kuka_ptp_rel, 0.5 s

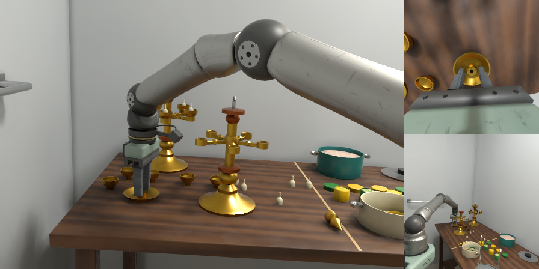R joints -9 65 -10 52 10 64 -33, 736 56 25, 0 0 -100, -55 84 0, 34. Torso joints 480. Base. Camera -4 566 376, 71 -67 -23, -68 -73 5

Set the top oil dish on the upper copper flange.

PTP_REL {A1 0.00, A2 0.57, A3 0.09, A4 0.04, A5 0.01, A6 -0.62, A7 0.03}
